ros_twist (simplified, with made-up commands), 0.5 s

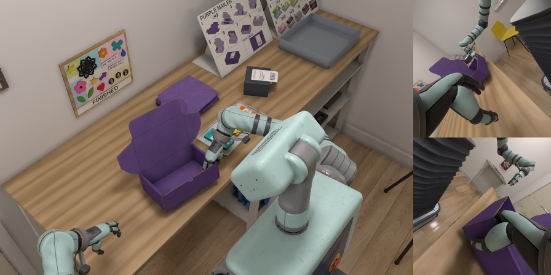R 452 -242 850, 2 5 -100, 0 100 5, 9, tips 17 28 104, 19 50 106, 4 49 104. L 459 209 931, 2 -18 -98, -7 98 -18, 52, tips 12 -7 104, 18 -73 106, 3 -72 106. Base. Camera -118 451 1974, 45 -52 -73, -76 -65 0

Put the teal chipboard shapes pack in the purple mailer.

right_twist: {linear: {x: 0.047, y: 0.045, z: 0.101}, angular: {x: -0.08, y: -0.29, z: 0.15}}
right_gripper: {position: 0.060}
right_thumb: {thumb_x: -0.009, thumb_y: -0.053, thumb_z: 0.002}
right_index: {index_x: -0.002, index_y: 0.055, index_z: -0.001}
right_middle: {middle_x: 0.000, middle_y: 0.058, middle_z: 0.003}
left_twist: {linear: {x: 0.000, y: 0.000, z: 0.000}, angular: {x: 0.00, y: 0.00, z: 0.00}}
left_gripper: {position: 0.064}
left_thumb: {thumb_x: 0.000, thumb_y: 0.000, thumb_z: 0.000}
left_index: {index_x: 0.000, index_y: 0.000, index_z: 0.000}
left_middle: {middle_x: 0.000, middle_y: 0.000, middle_z: 0.000}
cmd_vel: {linear: {x: 0.000, y: 0.000}, angular: {z: 0.000}}
